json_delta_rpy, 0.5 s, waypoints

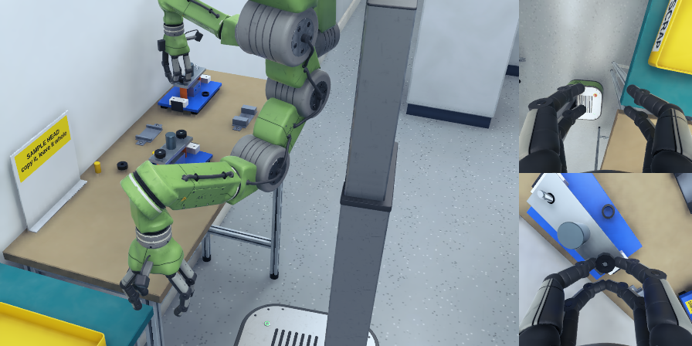R 504 -380 979, -1 0 -100, -71 70 0, 21, tips 18 -18 147, 18 19 147, -18 5 142, -18 -5 142. L 223 504 986, 0 0 -100, 100 6 0, 60, tips 18 38 147, 18 -38 147, -18 -38 147, -18 38 147. Base. Camera -123 1251 1836, 18 -80 -57, -97 -23 2

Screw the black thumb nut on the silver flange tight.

{"right": {"position": {"x": 3.5, "y": -5.3, "z": 0.2}, "rotation": {"roll": -0.4, "pitch": -0.2, "yaw": -21.2}, "grip": 0.05, "thumb": {"thumb_x": 0.3, "thumb_y": 28.7, "thumb_z": -14.3}, "index": {"index_x": 0.0, "index_y": -39.2, "index_z": -22.3}, "middle": {"middle_x": 0.0, "middle_y": -25.2, "middle_z": -16.6}, "ring": {"ring_x": 0.0, "ring_y": 25.2, "ring_z": -16.6}}, "left": {"position": {"x": -0.1, "y": 0.4, "z": -0.2}, "index": {"index_x": 0.0, "index_y": -0.3, "index_z": 0.0}, "middle": {"middle_x": 0.0, "middle_y": -0.3, "middle_z": 0.0}, "ring": {"ring_x": 0.0, "ring_y": 0.3, "ring_z": 0.0}}}
